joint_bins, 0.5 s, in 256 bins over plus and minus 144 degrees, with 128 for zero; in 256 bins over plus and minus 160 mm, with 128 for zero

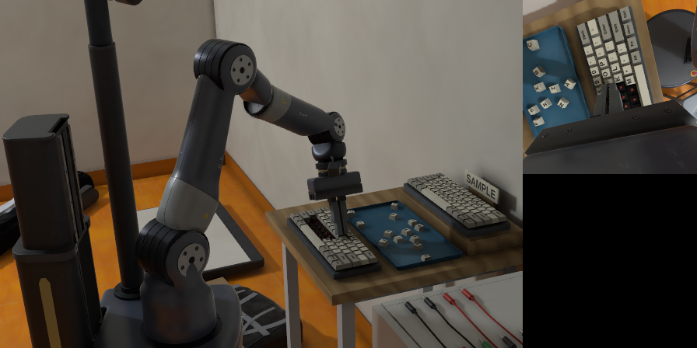R joints -44 32 89 -20 69 124, 398 233 46, 11 -33 -94, -95 -32 0, 3. Torso joints 373. Camera 300 -1347 816, -4 93 -37, 100 2 -6

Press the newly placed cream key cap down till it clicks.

128 129 128 128 127 129 15 128
